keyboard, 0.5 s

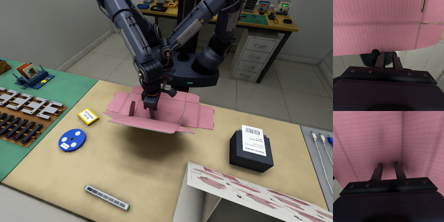R -50 539 450, 0 100 -1, -21 0 -98, 35. L -20 542 637, -13 99 4, -94 -14 31, 22. Base. Camera 554, 2 76 64, 100 -2 0

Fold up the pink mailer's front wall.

L> r2 w1 k18 q2 j5
